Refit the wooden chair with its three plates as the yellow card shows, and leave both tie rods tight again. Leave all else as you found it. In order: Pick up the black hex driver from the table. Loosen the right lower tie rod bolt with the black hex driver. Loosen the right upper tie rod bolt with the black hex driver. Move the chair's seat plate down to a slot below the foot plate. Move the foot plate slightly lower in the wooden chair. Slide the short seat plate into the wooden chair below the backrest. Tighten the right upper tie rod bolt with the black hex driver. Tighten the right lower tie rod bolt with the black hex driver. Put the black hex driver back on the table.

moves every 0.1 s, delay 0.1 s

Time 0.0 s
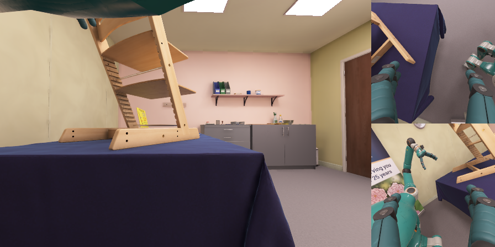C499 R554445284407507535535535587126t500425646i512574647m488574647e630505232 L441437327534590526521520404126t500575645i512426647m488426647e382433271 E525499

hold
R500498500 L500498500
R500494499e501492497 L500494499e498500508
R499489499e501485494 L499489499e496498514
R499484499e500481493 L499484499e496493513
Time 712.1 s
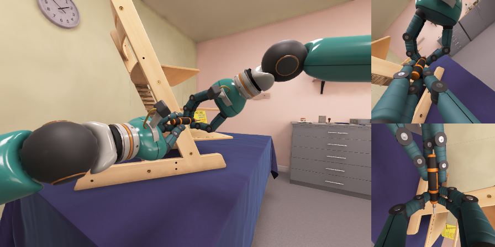C505 R503506353431549552460413530011t500487645i512516647m488514647e613482292 L499511341560500580557570457000t500485647i512456657m488481657e400524256 E489504

Rt500499500i500500501m500499500 Lt500460466i500554493
Rt500498500i500502500m500501500 Lt500461467i500557491m500508499
Rt500497500i500503500m500502500 Lt500459464i500560489m500509499
Rt500497499i500503499m500502499 Lt500460464i500562488m500510499
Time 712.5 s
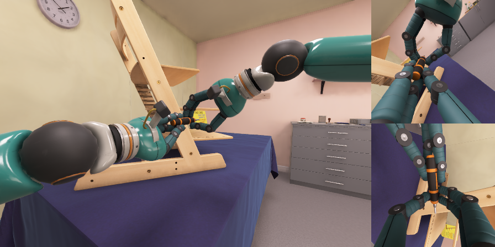C505 R503506353431549552460413530015t500485645i512518648m488517648e613482292 L498511341560500580557570457000t500485647i512457657m488481657e400524256 E489504

Rt500492500i500506499m500505499 Lt500458462i500561489m500516497
Rt500485500i500514498m500513498 Lt500459463i500563487m500512498
Ri500515498m500514498 Lt500457459i500563486m500509499
Rt500490500i500510499m500512498 Lt500458461i500564486m500507499
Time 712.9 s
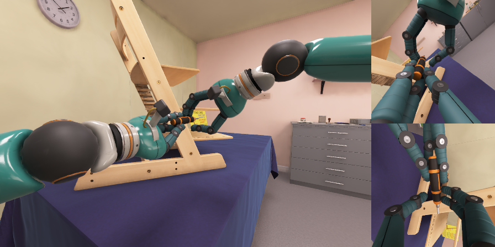C505 R503507352431550552460413530030t500478645i512525647m488524647e613482292 L498511341559500580557571458000t500486647i512458657m488483657e401524256 E489504

Ri500501500m500504500 Lt500457458i500565485
Ri500497501m500499501 Lm500507499
Ri500496501m500497501 Lt500456456i500566484
Rm500497501 Li500566483
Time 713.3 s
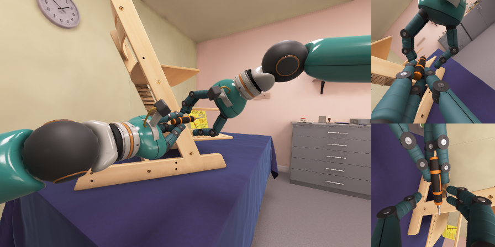C505 R503507352431550552460413530049t500468645i512533646m488534646e613482292 L498510341559499581557571458000t500487648i512459657m488482657e401524256 E489504

Rm500498500 Lt500456454i500567482
Li500568482m500506499
R502499499 Lt500456453
R505496496 Lt500455452i500568481
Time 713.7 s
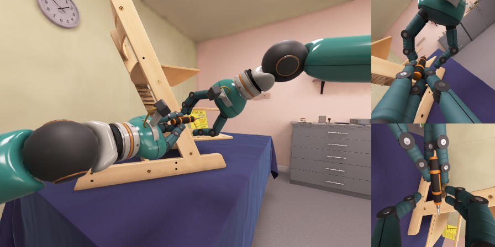C505 R503507352431550552460413530046t500468645i512531647m488531647e613482292 L498510341559499581557571458000t500487647i512459657m488482657e401524256 E489504

R511492492 Li500567482
R517489487 Lt500456452
R525490485501501500500 L498499497501499501500m500505499e497498499
R532494486501503499500 L494498493501498502500i500568481e493497497
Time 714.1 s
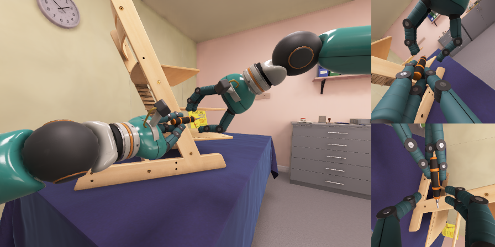C505 R508504349431550552460413530046t500468645i512531647m488531646e617478288 L498510341559499580557571458000t500487647i512459657m488482657e401524256 E489504

R539502488500505500500 L489498488501497503500e490498493
R545512492500507500500 L485498484501495504500t500456451i500567482e487498490
R549518495500509500500 L482496481502494505500i500567481e486498488
R550521496500510500500 L481496480502494506500t500457451
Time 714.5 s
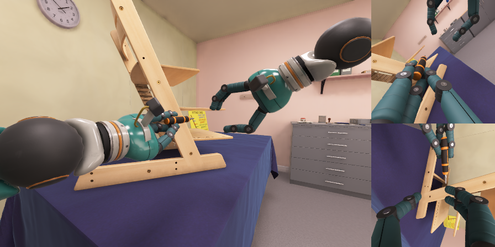C505 R525505344435550558462413533046t500468645i512531647m488531646e628468274 L494510337555501583556574462000t500487647i512459657m488483657e397523253 E489504

R545521497500509500500 L482497481502495506500i500566482
R538517498500507500500 L485497484502496505500t500458453i500566482
R533515498500507500500 L487497487502496504500t500457451i500567481
R531515499500507499500 L488498487501496504500t500459456i500566482
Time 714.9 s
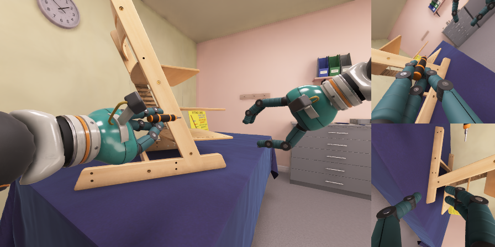C505 R545513343443549566467413537046t500468645i512531647m488531646e633457261 L486508328549503587552579469000t500487647i512460657m488483657e391522247 E489504

R530514498500506500500 L488498487501496504500t500461459i500567481
R530513498500506500500 L488498488501496504500t500460458i500566482
R530513498500506500500 L489498488501497503500t500459457i500566481e492496492
R533514499500507500500 L488498487502497503500i500566482m500504499e491496491
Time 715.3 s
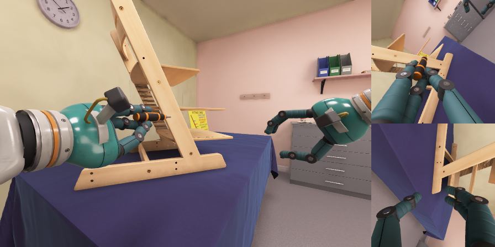C505 R559519343450550571470413540046t500468645i512531647m488531646e632449256 L480508323543504590549583473000t500488647i512461657m488484657e387522243 E489504

R536515498500507500500 L486498485502496504500t500459458i500566481e491497490
R531513498500506500500 L489498487501496504500t500460459i500566482e494498492
R521508499500505500500 L493498492501497503500t500460460i500566481
R511505499 L496499496t500461461
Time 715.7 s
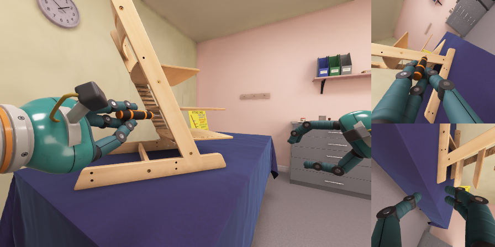C505 R573525342457550575474413543046t500468645i512531647m488531646e632446253 L475506317538504592546586477000t500488647i512461657m488484657e383520239 E489504

Lt500461462
R500500500 Lt500462463
Lt500462464m500504499
Lt500463465
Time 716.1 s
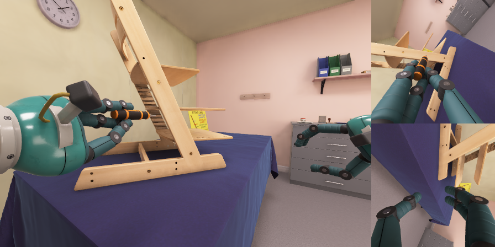C505 R576527342458550576475413543046t500468645i512531647m488531646e632446253 L474506316537504593545587478000t500489647i512461657m488485657e383520238 E489504

Lt500463465
Lt500464466m500504499
R499500500 Lt500464467
Lm500504499
hold
Lm500504499
hold
R500497500e502502497 L500498500e504506496
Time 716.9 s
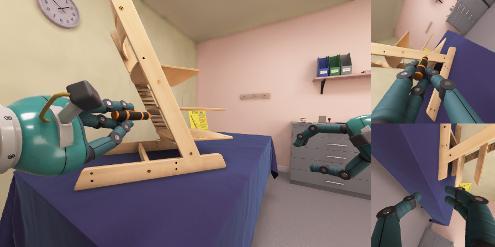C505 R575527342458550576475413543046t500468645i512531647m488531646e632446253 L474506316537504593545587478000t500490648i512463658m488486657e383520238 E489504

R500489500501500500500e503496495 L501489500501500500500m500499500e515520482
R500477501502500501500e504489494 L501479499i500564481m500504499e527524470
R501471500e505484492 L500472499501500500500m500499500e532516468
R500471500501500500500e506485490 L499471499501500501500m500504499e533508472
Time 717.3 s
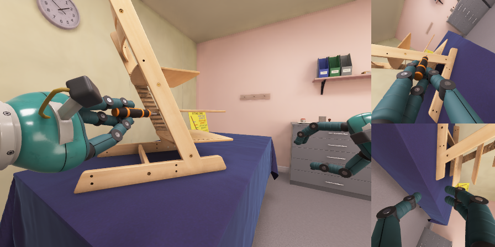C505 R575525342458548577476412542046t500468645i512531647m488531646e633448250 L474505315537503593545587479000t500490648i512463658m488486657e389530232 E489504

R501476499e507491491 L499476499e531503475
R501481500e508498490 L500482500e530499476
R500491500498500500500e509508492 L500491501499500499500e528497474
R501505498497500500500e508515495 L500504501497500499500m500499500e526503476
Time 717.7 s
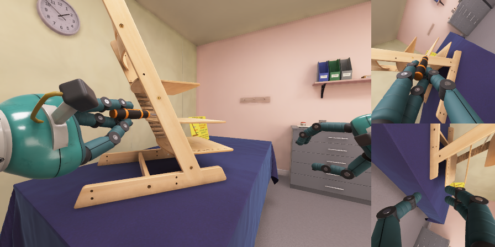C505 R575526341458547578476412541046t500468645i512531647m488531646e636456245 L474506314537502593544588480000t500490648i512463658m488486657e403545220 E489504

R499507499e503511499 L500508501m500504499e517506486
Re500504502 L500506501m500499500e506505497
R500498502500500499500 Lm500504499e501502502
R500497500
